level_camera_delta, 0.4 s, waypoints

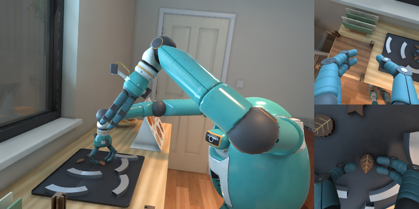R -220 485 1003, 1 100 1, 71 -2 70, 41, tips 0 -30 130, 12 29 131, -12 28 130. L -114 151 575, -53 84 -9, -15 1 99, 44, tips 0 31 146, 12 -30 146, -12 -30 146. Base. Camera 496, 2 17 99, 99 -10 0

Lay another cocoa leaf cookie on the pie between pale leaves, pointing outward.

R500511501500501500501t500500500i500500500m500500500 L500500500500500500501t500500500i500500500m500500500 B500500500
